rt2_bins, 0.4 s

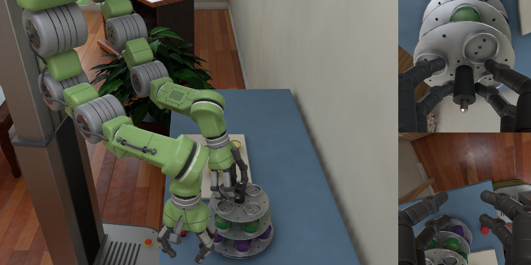R 428 -491 202, 0 0 -100, -99 12 0, 42, tips 19 -29 146, 18 29 147, -18 29 146, -18 -29 146. L 521 -249 160, 32 -13 -94, 39 92 0, 50, tips 19 33 146, 18 -33 147, -18 -20 145, -18 20 145. Base. Camera 518 -1054 919, -9 81 -58, 99 12 0

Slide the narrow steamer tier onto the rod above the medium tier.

0 128 128 128 128 128 128 171 128 128 128 128 128 128 128 128 128 128 128 128 128 128 128 128 128 128 136 128 132 128 128 124 128 128 123 129 128 134 129 128 128 128
